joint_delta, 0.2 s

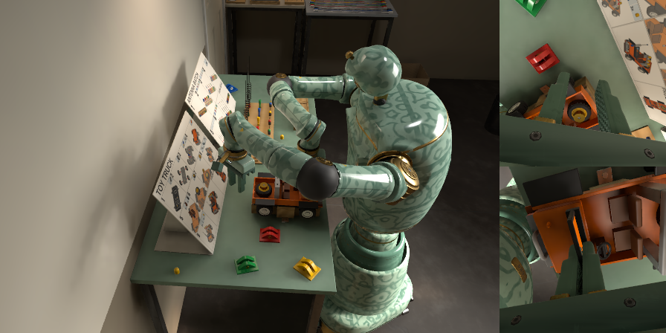R joints 107 -2 -85 112 -122 114 -12, 319 73 141, 1 0 -100, 100 -2 1, 3. L joints 137 34 -117 95 148 -99 128, 532 187 217, 0 0 -100, 71 -70 0, 31. Torso joints 229. Base. Camera 442 1003 1017, 5 -75 -66, -100 -6 0

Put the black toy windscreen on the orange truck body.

R495503495507492493506498 B500500500
